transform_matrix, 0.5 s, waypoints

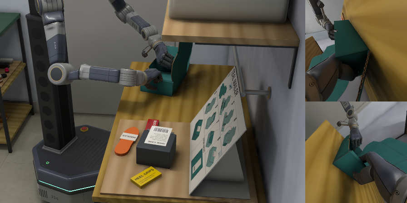R 522 -91 36, 26 44 -86, -5 89 45, 6, tips 14 41 121, 23 60 124, 7 62 125, -10 44 56, -22 42 51. L 526 128 34, 86 11 -50, -12 99 0, 0, tips 16 -41 124, 17 -52 125, 7 -45 62, -10 -43 56, -22 -42 51. Base. Camera 1252 -1682 985, -37 78 -50, 90 43 1
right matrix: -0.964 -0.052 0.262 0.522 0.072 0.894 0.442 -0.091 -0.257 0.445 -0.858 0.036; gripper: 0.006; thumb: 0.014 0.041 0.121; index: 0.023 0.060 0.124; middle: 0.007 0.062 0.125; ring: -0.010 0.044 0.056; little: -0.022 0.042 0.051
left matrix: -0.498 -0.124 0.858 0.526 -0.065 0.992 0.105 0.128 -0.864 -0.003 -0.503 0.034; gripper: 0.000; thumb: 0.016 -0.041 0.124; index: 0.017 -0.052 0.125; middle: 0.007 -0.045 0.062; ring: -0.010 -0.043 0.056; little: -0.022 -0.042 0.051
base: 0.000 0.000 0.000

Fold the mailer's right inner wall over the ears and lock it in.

right matrix: -0.961 -0.068 0.268 0.521 -0.035 0.991 0.126 -0.089 -0.274 0.112 -0.955 0.023; gripper: 0.000; thumb: 0.022 0.063 0.110; index: 0.022 0.046 0.118; middle: 0.005 0.044 0.115; ring: -0.010 0.043 0.056
left matrix: -0.497 -0.123 0.859 0.526 -0.059 0.992 0.108 0.129 -0.866 0.003 -0.501 0.027; thumb: 0.021 -0.067 0.111; index: 0.023 -0.022 0.108; ring: -0.011 -0.042 0.056; little: -0.021 -0.041 0.051
